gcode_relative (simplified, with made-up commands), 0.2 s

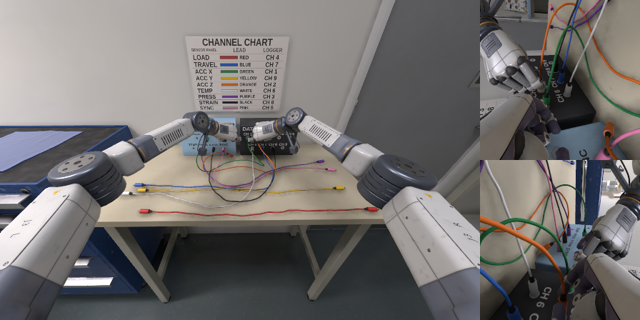R 807 -81 96, 74 12 -66, -17 99 0, 2, tips 18 35 105, 18 59 109, 7 45 63, -10 43 56, -22 42 51. L 808 50 95, 75 1 -67, -2 100 0, 10, tips 18 -29 106, 18 -64 107, 7 -43 74, -10 -40 66, -22 -39 60. Base. Head 0 34. Camera 135 0 432, 83 0 -55, 0 -100 0

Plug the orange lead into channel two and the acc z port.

T1 G91 G1 X1.6 Y-0.6 Z0.2 A0.0 B0.0 C0.0 S0.0
T2 G91 G1 X-3.0 Y0.1 Z3.1 A0.0 B-0.2 C0.0 S9.5
